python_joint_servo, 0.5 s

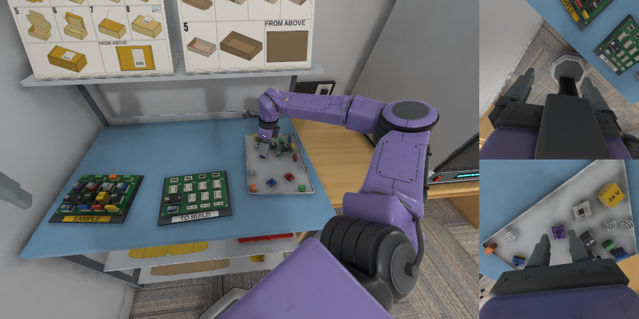R joints 132 71 38 98 74 92 -43, 488 -432 53, 0 0 -100, 57 -82 0, 38. L joints 153 43 54 100 -8 -118 84, 441 210 309, 0 0 -100, 0 -100 0, 94. Torso joints 656. Base. Head -35 48. Camera 115 -46 571, 55 -39 -74, -58 -82 0
right.servo_j([2.305, 1.238, 0.668, 1.703, 1.286, 1.612, -0.742])
right.gripper.move(0.038)
left.servo_j([2.662, 0.754, 0.937, 1.750, -0.136, -2.052, 1.471])
left.gripper.move(0.094)
torso.move(0.656)
base.move(0.000, 0.000, 0.000)
head.move(-0.616, 0.835)

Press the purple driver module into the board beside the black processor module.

right.servo_j([2.242, 1.236, 0.666, 1.702, 1.297, 1.532, -0.704])
